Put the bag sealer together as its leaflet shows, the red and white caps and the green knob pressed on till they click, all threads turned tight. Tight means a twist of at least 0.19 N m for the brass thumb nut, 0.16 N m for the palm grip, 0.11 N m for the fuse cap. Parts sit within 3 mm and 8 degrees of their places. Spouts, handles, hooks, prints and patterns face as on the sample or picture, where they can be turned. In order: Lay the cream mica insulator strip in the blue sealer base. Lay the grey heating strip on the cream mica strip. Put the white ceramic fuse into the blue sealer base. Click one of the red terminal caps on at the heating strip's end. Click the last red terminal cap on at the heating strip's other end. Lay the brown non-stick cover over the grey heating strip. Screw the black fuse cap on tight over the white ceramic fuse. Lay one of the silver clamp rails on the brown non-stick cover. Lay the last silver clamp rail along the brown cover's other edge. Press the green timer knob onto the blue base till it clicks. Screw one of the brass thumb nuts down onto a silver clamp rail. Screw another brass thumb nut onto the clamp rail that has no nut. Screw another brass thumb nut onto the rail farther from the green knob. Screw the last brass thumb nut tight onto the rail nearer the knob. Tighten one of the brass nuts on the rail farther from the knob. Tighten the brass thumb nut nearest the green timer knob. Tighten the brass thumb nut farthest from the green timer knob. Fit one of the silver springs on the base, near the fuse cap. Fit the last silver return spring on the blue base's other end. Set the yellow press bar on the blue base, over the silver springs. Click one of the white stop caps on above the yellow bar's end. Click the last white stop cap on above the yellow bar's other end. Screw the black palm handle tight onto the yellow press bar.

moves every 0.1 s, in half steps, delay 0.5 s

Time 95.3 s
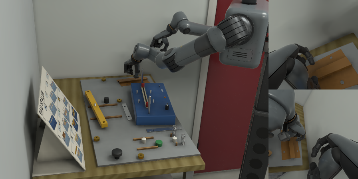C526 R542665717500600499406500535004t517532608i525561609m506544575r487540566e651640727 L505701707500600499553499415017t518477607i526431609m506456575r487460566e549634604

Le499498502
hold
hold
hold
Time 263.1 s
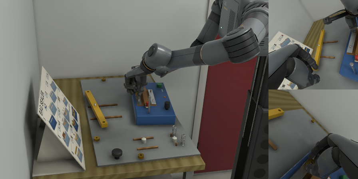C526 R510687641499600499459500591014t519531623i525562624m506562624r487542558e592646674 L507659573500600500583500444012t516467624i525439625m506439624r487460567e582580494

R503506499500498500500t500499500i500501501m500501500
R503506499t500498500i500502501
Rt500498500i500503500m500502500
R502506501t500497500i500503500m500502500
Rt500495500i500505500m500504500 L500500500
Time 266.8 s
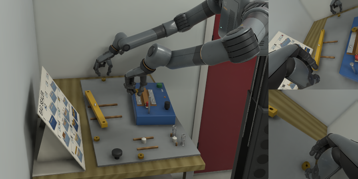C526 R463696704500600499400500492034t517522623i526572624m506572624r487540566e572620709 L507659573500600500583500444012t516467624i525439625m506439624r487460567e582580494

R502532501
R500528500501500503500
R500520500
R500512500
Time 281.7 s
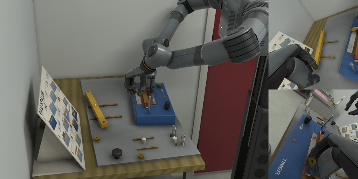C526 R528689643501600501480501402017t516530623i525564625m506562624r487542557e578599728 L507659573500600500583500444012t516467624i525439625m506439624r487460567e582580494

R502500496501606503500
R499498497501606503500
R499498497504606502500
R499498497504604502500t504513496r500501500e512568382
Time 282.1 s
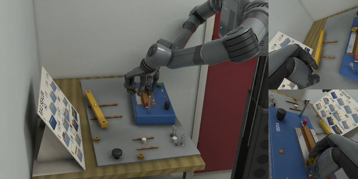C526 R528689643501600499426500433017t516530623i525563624m506562624r487542557e596614729 L507659573500600500583500444012t516467624i525439625m506439624r487460567e582580494

R499498497502606501500
R499498497502606501500
R499498497502584501500e480524399
R499498497503542499500
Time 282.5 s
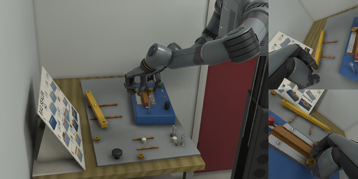C526 R528689643500600498400500506017t516530623i525563624m506562624r487542557e613637712 L507659573500600500583500444012t516467624i525439625m506439624r487460567e582580494

hold
R499496497502500501500
hold
Rt501508498i500495499m500498499
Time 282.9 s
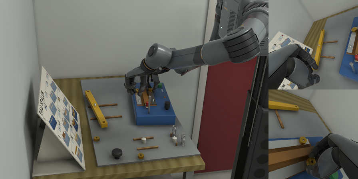C526 R528689643499600498433501575016t517530623i525564624m506562624r486543557e615649686 L507659573500600500583500444012t516467624i525439625m506439624r487460567e582580494

hold
Rt501507499i500496499
R498494499500496500500t501502500i500498500m500499500
R496492498500488500500t501500500i500500499m500499500
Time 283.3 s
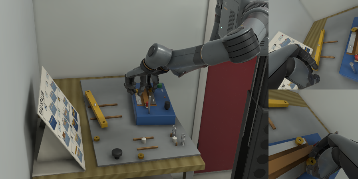C526 R528689643499600499442500581016t517530623i525564625m506562624r486543557e612650680 L507659573500600500583500444012t516467624i525439625m506439624r487460567e582580494

R496492498500454500500t500499500i500501500m500501500
R500496500500418500500t500499500i500502500m500502500
R502500501500400500500t500498499i500503500m500502499e511460621
R502500501498394499500i500503500m500502500
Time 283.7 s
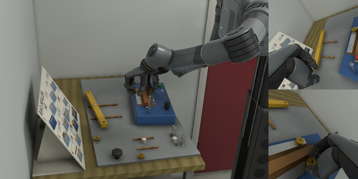C526 R528688643500600500442500581017t517530623i525564625m506562624r486543557e612650680 L507659573500600500583500444012t516467624i525439625m506439624r487460567e582580494

R501500503498394499500m500502500
R501500503498396499500t500499500m500503500r500500501e472420610
R500500500498396499500r500499505
R500500500498396499500m500502500r500497507
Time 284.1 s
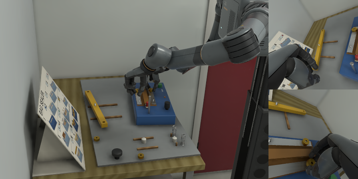C526 R527687642500600500413500549021t517528624i525566625m506564625r486543557e614648690 L507659573500600500583500444012t516467624i525439625m506439624r487460567e582580494

R500500500498400499500r500498507
R499500502498406499500r500499505
R496500505498414499500r500500503
R496498505499420497500
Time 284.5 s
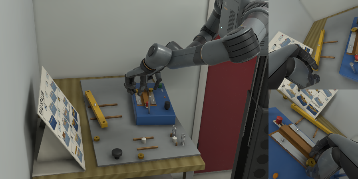C526 R528687642500600500404500471025t517526623i525568625m506567624r486543557e611634716 L507659573500600500583500444012t516467624i525439625m506439624r487460567e582580494

R496498505501422498500
R497498503501420498500r500500501
R501498498501414498500
R501498498499408497500
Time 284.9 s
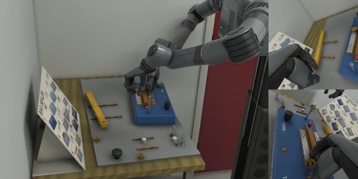C526 R528688642499600500449500414026t517526623i525568625m506568624r487541565e594612729 L507659573500600500583500444012t516467624i525439625m506439624r487460567e582580494

R501498498499400497500
R499498497501394498500
R499500497503394499500
R499500497503394499500e442506425
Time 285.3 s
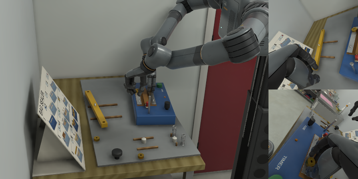C526 R528688643498600501507501400026t517526623i525568625m506568624r487541566e577598727 L507659573500600500583500444012t516467624i525439625m506439624r487460567e582580494

R501498498503394499500
R500498500503394499500
R500500500503394499500e462496434
R498502499504394500500
